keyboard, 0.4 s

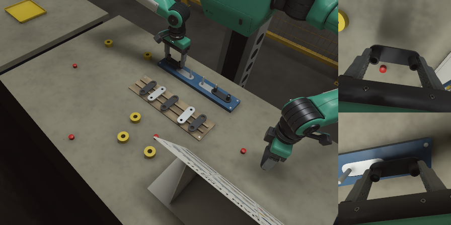R 39 684 807, -2 100 0, -74 -1 68, 78. L 330 668 342, -1 100 1, -45 0 -89, 78. Base. Camera 742, 2 80 60, 100 -2 0

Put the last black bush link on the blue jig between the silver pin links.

R> a1 f17 s1 z14 L> a39 r31 w75 e18 x11
